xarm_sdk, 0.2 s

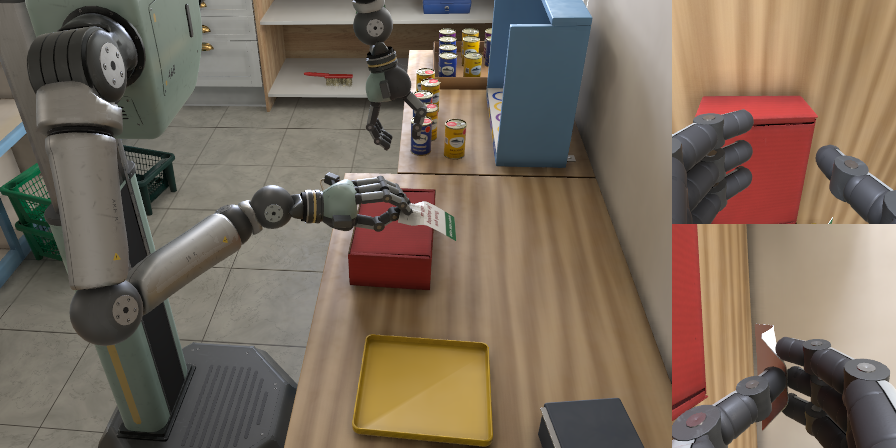R 532 -86 971, 95 27 -14, 13 4 99, 0, tips 0 -7 145, 23 4 146, 0 8 146, -23 3 146. L 521 149 990, 24 -12 -96, 97 -1 24, 44, tips 0 32 145, 23 -30 147, 0 -30 147, -23 -30 147. Base. Camera 573 -1073 1642, -13 80 -58, 99 13 -5
right.set_servo_cartesian([531.7, -86.2, 970.7, 97.9, 0.1, 105.7])
right.set_gripper_position(0)
right.move_thumb(0.0, -7.4, 144.6)
right.move_index(23.0, 4.0, 145.8)
right.move_middle(0.0, 7.9, 146.4)
right.move_ring(-23.0, 3.2, 145.6)
left.set_servo_cartesian([521.0, 149.0, 989.6, 165.8, 6.3, 87.5])
left.set_gripper_position(298)
left.move_thumb(0.0, 31.9, 144.9)
left.move_index(23.0, -29.9, 146.6)
left.move_middle(0.0, -30.1, 146.6)
left.move_ring(-23.0, -29.9, 146.8)
base.move(0.0, 0.0, 0.0)

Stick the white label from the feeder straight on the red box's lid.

right.set_servo_cartesian([507.7, -34.6, 967.9, 97.9, 0.1, 104.7])
right.move_thumb(0.0, -5.8, 143.8)
right.move_index(23.0, 4.4, 145.7)
right.move_middle(0.0, 4.9, 145.1)
right.move_ring(-23.0, 3.0, 145.5)
left.set_servo_cartesian([520.7, 149.5, 989.5, 165.8, 6.3, 87.5])
left.set_gripper_position(293)
left.move_thumb(0.0, 31.3, 144.8)
left.move_index(23.0, -29.7, 146.6)
left.move_middle(0.0, -29.8, 146.6)
left.move_ring(-23.0, -29.7, 146.8)
base.move(0.1, 0.1, 0.0)
